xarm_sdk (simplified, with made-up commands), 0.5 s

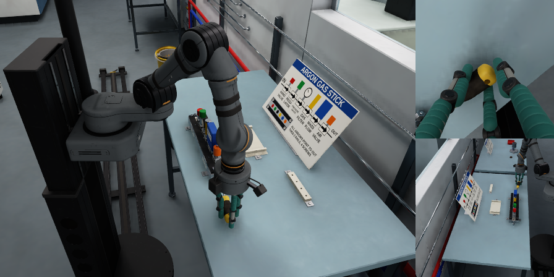R 443 -206 37, 0 -1 -100, 15 -99 1, 38. Base. Camera 384 -911 846, -1 81 -59, 100 1 0
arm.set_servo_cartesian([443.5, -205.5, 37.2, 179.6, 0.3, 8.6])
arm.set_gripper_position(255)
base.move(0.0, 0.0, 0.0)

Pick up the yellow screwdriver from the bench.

arm.set_servo_cartesian([443.6, -205.6, 55.4, 180.1, 0.0, 9.1])
arm.set_gripper_position(3)
base.move(0.0, 0.1, 0.0)
